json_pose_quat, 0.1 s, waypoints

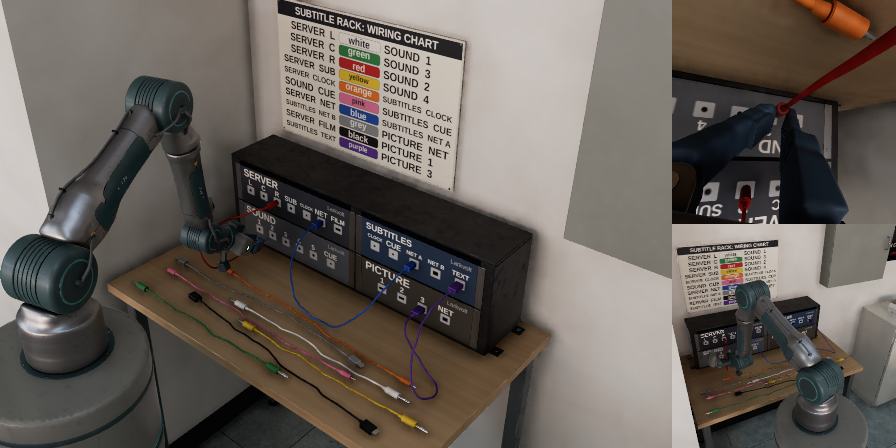R 696 16 66, 85 0 -53, 10 98 16, 12. Base. Camera -738 -980 1170, 76 40 -52, 46 -89 -1
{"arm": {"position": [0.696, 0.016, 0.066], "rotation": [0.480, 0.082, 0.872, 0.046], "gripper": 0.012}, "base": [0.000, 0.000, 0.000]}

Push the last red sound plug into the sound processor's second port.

{"arm": {"position": [0.698, 0.016, 0.067], "rotation": [0.481, 0.085, 0.871, 0.044], "gripper": 0.008}, "base": [0.000, 0.000, 0.001]}
